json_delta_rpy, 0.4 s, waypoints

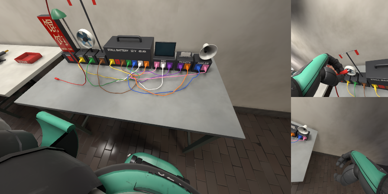R 394 -386 415, 1 1 -100, 96 -27 0, 24, tips 15 27 124, 24 66 125, 6 66 125, -10 40 66, -21 39 59. L 488 499 433, 36 19 -91, -67 -63 -39, 6, tips 15 -35 125, 24 -56 125, 7 -55 126, -10 -43 56, -22 -42 51. Base. Head 21 46. Camera 135 29 452, 54 25 -80, 36 -93 -5

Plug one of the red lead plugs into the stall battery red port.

{"right": {"position": {"x": -0.2, "y": -0.1, "z": 0.2}, "thumb": {"thumb_x": 0.0, "thumb_y": -0.4, "thumb_z": -0.3}, "index": {"index_x": 0.0, "index_y": 0.4, "index_z": -0.2}, "middle": {"middle_x": 0.1, "middle_y": 0.7, "middle_z": -0.3}, "ring": {"ring_x": 0.0, "ring_y": -0.3, "ring_z": -0.4}, "little": {"little_x": 0.3, "little_y": -0.1, "little_z": -0.1}}, "left": {"position": {"x": 15.8, "y": -57.8, "z": -137.3}, "rotation": {"roll": -10.5, "pitch": 10.7, "yaw": 12.4}, "grip": 0.00, "thumb": {"thumb_x": 1.3, "thumb_y": -18.6, "thumb_z": -6.3}, "index": {"index_x": -2.3, "index_y": 8.0, "index_z": -3.0}, "middle": {"middle_x": -1.3, "middle_y": 8.6, "middle_z": -4.7}, "ring": {"ring_x": -0.4, "ring_y": 0.4, "ring_z": 0.2}, "little": {"little_x": 0.6, "little_y": 0.8, "little_z": 0.5}}, "head": {"pan": -0.1, "tilt": 0.0}}
